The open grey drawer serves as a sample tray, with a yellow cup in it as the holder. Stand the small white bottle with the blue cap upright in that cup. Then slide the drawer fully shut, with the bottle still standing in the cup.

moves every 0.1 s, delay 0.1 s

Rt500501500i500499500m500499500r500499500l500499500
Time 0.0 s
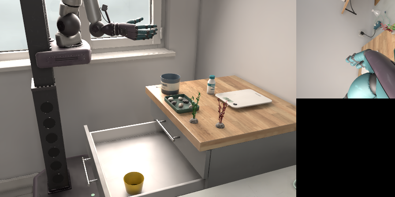C524 R500549580584483551554521418096t515488623i521606624m504606625r487607622l472604602e424471591

R503502500499500501500t500512501i500488501m500488500r500488500l500491505
R508505499497500503500t500512501i500486501l500492504
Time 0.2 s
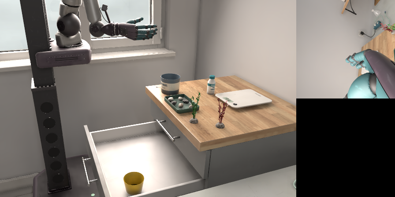C524 R500549580584483551554521418096t515489623i521604625m504605625r487606622l472603603e424471591

R519511498494500508500t500514501i500487500m500488500r500489500
R531519497491501513500t500507500i500495500m500489500r500489500l501490503
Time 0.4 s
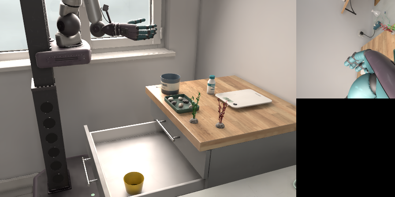C524 R502550580585485551553520418080t515499624i521593625m504595625r488596622l472596607e425471591

R543526497487501518500t500511501i500496501m500497500r500493500l500495502
R552532497485501521500t500505500i500496500m500496500l500497501
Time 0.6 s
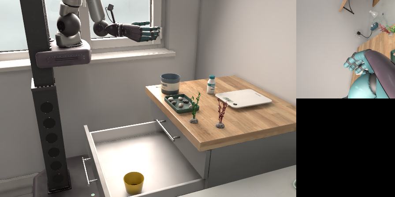C524 R507554579586494551551520417070t515505624i521589625m504589625r488589622l473589609e425471591

R557534496483501523500t500510500i500494500r500498500
R559535496482501524500t501521497i500488499m500493499
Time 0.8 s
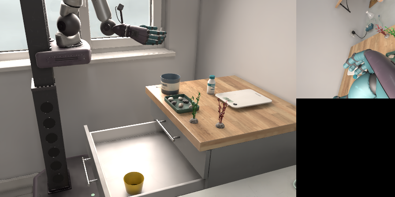C524 R516560579586509551549519415063t515509625i521586626m504588625r488587622l473588610e428472592

R560535496482501524500t500504500i500497500m500497500
R560536497482502524500t500491500i500504500m500499500
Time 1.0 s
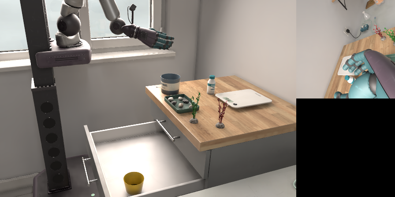C524 R526566578583525549546516413045t516522624i521579625m504584625r488586622l473588609e432473593

R561536497482502524500m500502500
R561537498482502524500m500501500
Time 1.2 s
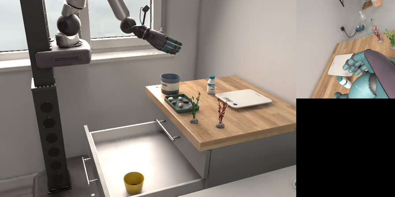C524 R536573577579541545543514411056t515513625i521583626m504584625r488586622l473588609e437475594

R561537498482501525500i500501500
R561537499482501525500
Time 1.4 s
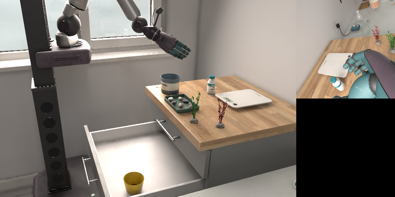C524 R546580576573556539541510409062t515509624i521585625m504585625r488586622l473588609e445479597

R559535499483501523500
R556532500483501521500
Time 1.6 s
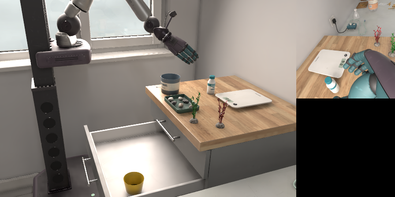C524 R555587575564569533539508408062t515508624i521585625m504585625r488586622l473588609e453484604

R547525501485501517500
R535518501489500513500
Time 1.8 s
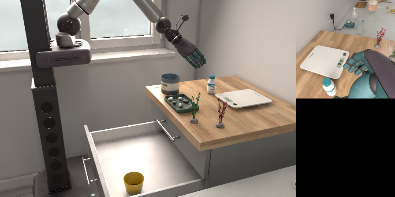C524 R564593575555579527538504408062t515508624i521585625m504585625r488586622l473588609e462492613

R521510500493500508500
R510505499
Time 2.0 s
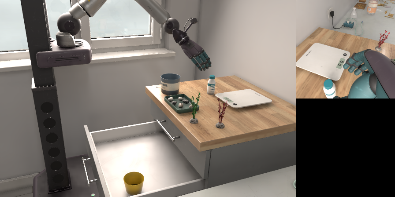C524 R570596575549584522538501408062t515508624i521585625m504585625r488586622l473588609e468500621

hold
hold
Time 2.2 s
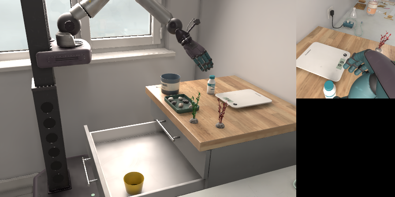C524 R571597575548586520538501408062t515508624i521585625m504585625r488586622l473588609e470503623

hold
hold
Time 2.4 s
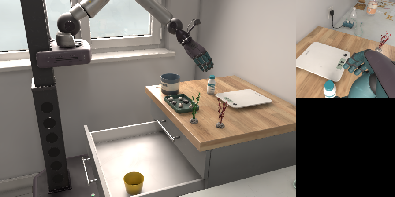C524 R572597575547586520538500408062t515508624i521585625m504585625r488586622l473588609e470504624

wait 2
R498499498
hold
R498498498
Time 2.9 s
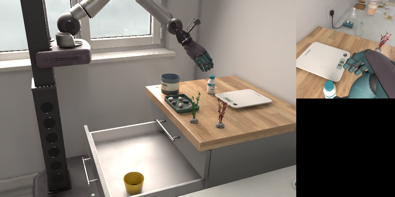C524 R571597575548586520538500407062t515508624i521585625m504585625r488586622l473588609e470504624

hold
hold
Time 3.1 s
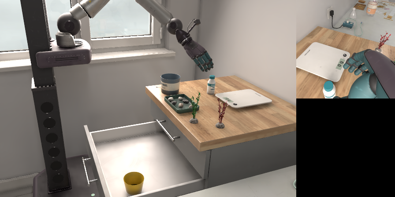C524 R571597574548586520538500407062t515508624i521585626m504585625r488586622l473588609e470504624

hold
R502505501t500505500i500495500m500495500r500495500l500497500
R505511502
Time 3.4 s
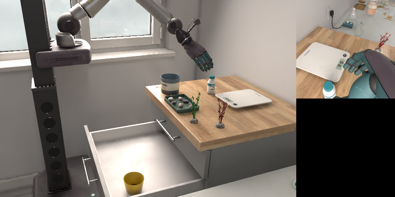C524 R571597574548586520538500407062t515508624i521585626m504585625r488586622l473588609e470503623

R511521505t500505500i500495500m500495500r500495500l500497500
R516529506t500504500i500495500m500495500r500495500l500497500
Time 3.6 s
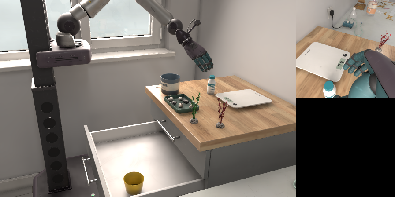C524 R572598575548586520538500407055t515512624i521582626m504582625r488582622l473585610e471505624

R518533507500501500500t500504500i500495500m500495500r500495500l500497500
R518533507t500504500i500495500m500495500r500495500l500497500
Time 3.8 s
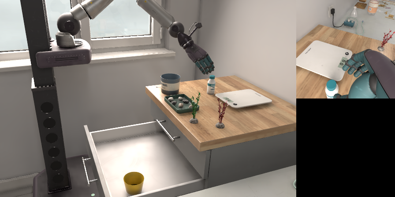C524 R574602576547586520538500408050t515514624i521579626m504579625r488580622l473584610e473509624

R515527506t500504500i500495500m500495500r500495500l500497500
R511520505t500504500i500495500m500495500r500495500l500497500
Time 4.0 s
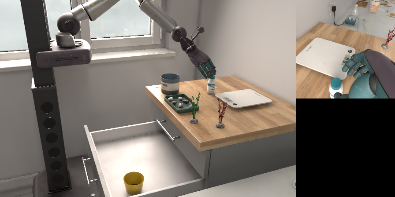C524 R578608577547586520537501407044t515516624i521576626m504576625r488576622l473581610e476515626

R506512503t500504500i500494500m500495500r500495500l500497500
Rt500504500i500494500m500495500r500495500l500497500
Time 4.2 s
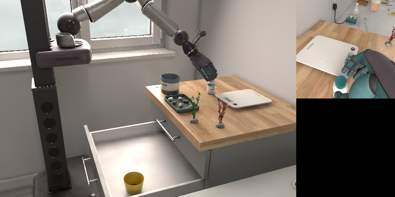C524 R580612578547586519537500407039t515519624i521573626m504572625r488573622l473579610e478519626

Rt499504500i500494500m500495500r500495500l500497500
Rt499504500i500494500m500495500r500495500l500497500
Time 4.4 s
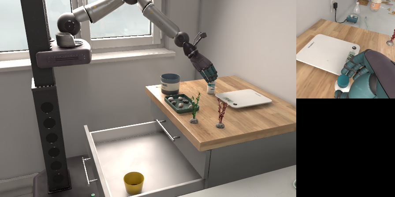C524 R581614578548586519537500407033t516521624i521569626m504569625r488570622l473578610e479520627

Rt500505500i500494500m500495500r500495500l500497500
Rt500505500i500494500m500495500r500495500l500497500
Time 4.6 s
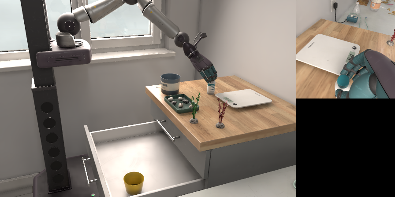C524 R581614578548586519537500407027t515523624i521565626m504566625r488567622l473576610e479521627

Rt500505500i500494500m500495500r500494500l500497500
Rt500500499i500499500m500495500r500494500l500497500
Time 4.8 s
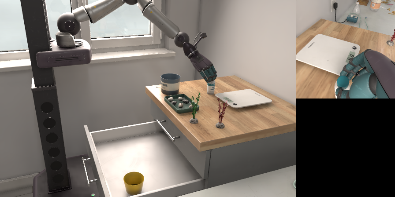C524 R581614578548586519537500407022t515525625i521563626m504563625r488564622l473574610e479521627

Rt500505499i500496499m500500499r500494500l500488500
Rt501512497i500494497m500499498l500486500
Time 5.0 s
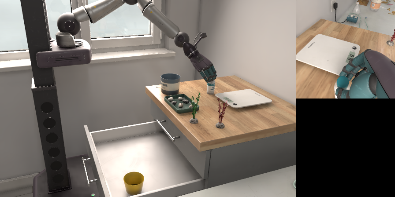C524 R581614578548586519537500407022t515525625i521561626m504561626r488560622l473572610e479521627

Rt502518496i499491497m500498498
Rt502516496i499491497
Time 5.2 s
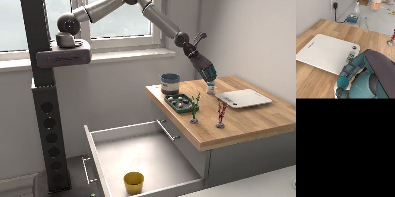C524 R581614578548586519537500407021t515526624i521561626m504562625r488556622l472563610e479521627

Rm500496499
Ri500489497
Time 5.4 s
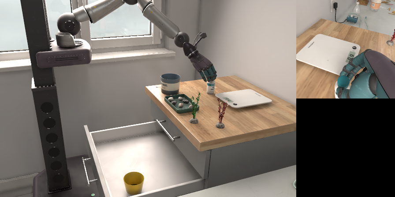C524 R581614578548586519537500407019t515528624i521562626m504562625r488556622l473558610e479521627

hold
R499498500
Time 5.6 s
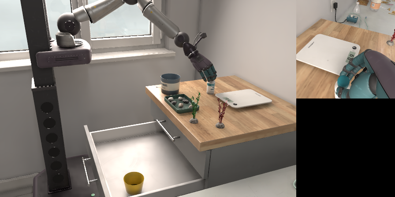C524 R581614578548586519537500407019t515528624i521562626m504562625r488556622l473558610e479521627

hold
hold
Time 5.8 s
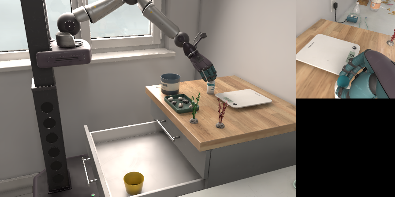C524 R581614578548586519537500407019t515528624i522562626m504562625r488556622l473558610e479521627

R499499500
hold
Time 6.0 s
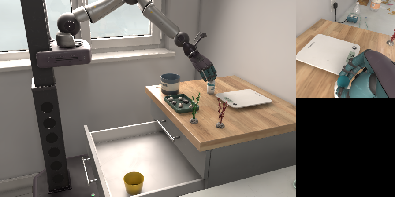C524 R581614578548586519537500407019t515528624i522562626m504562625r488556622l473558610e479521627

hold
R499493500
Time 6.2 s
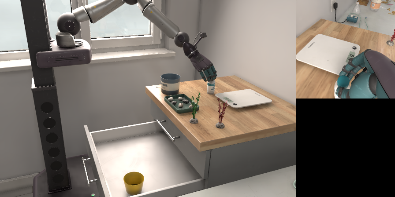C524 R581614578548586519537500407019t515528624i522562626m504562625r488556622l473558610e479521627

R498484499500501500500
R495471496500502500500e491482500
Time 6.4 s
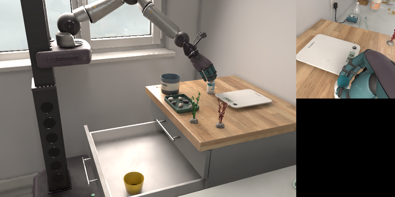C524 R581613578548586519537500407019t515528624i522562626m504562625r488556622l473558610e479520627

R490462490500504500500e487475500
R480463480500505500500e485471496
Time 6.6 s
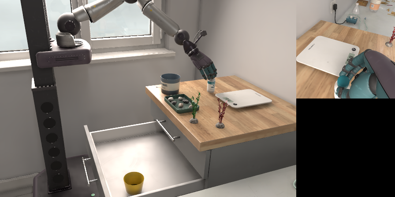C524 R581610578548586519536500407019t515528624i522562626m504562625r488556622l473558610e478518627

R470469469500506500500e485470491
R460481459500506500500e486470484
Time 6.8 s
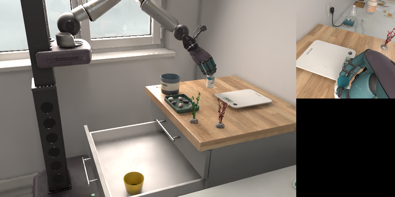C524 R578603576548586518534500406019t515528624i522562626m504562625r488556622l473558610e475513627

R454490452500506500500
R451497448500506500500
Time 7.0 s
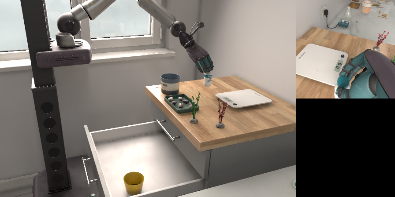C524 R573599570549586516531500405019t515528624i522562626m504562625r488556622l473558610e473508625

R449499447500506500500
R449499447500506500500
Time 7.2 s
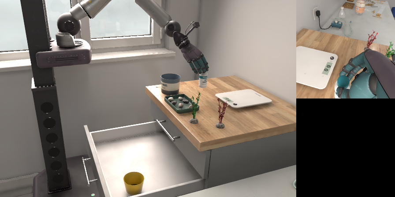C524 R565599561549586514527500404019t515528624i522562626m504562625r488556622l473558610e471504621

R449499447500506500500
R449499447500506501500
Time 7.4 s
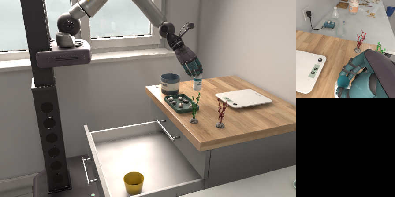C524 R557599553550586513524500403019t515528624i522562626m504562625r488556622l473558610e469500615

R449499447500505501500
R449499447500505500500
